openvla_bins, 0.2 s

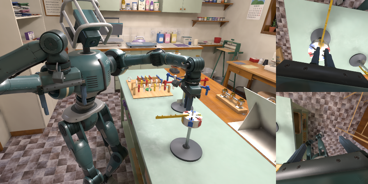R -241 46 565, -3 90 44, -83 23 -51, 110. L 235 71 798, -3 90 43, -12 -43 89, 16. Base. Camera 1511, 3 -90 -44

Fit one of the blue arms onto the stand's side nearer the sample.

128 128 128 128 128 128 255 127 110 149 128 121 124 47 128 128 128
